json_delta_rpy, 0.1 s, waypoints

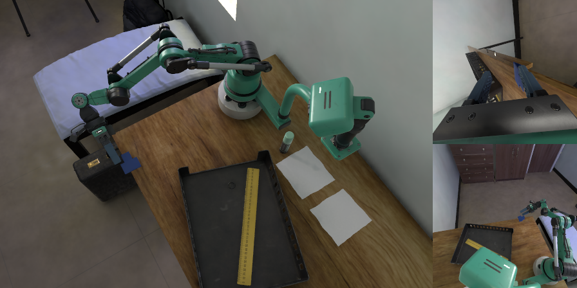R 418 7 47, -3 84 -55, 2 -55 -84, 46. Camera 371 471 938, -22 -37 -91, -86 51 0

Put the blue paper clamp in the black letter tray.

{"arm": {"position": {"x": -0.3, "y": 1.5, "z": -35.1}, "rotation": {"roll": -0.3, "pitch": 0.0, "yaw": 0.0}}}
